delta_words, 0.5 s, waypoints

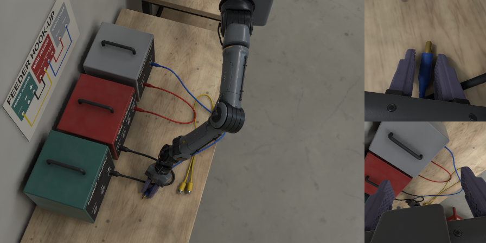R -178 1361 1209, -3 99 -13, 85 9 52, 94. L -102 1893 528, -45 69 -56, -79 -1 62, 28. Base. Camera 1913, 2 91 41, 100 -2 0

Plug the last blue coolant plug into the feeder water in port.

R right 1 down 1 away 1 L right 1 down 2 away 1 tipaway 0 close 28 B500500500
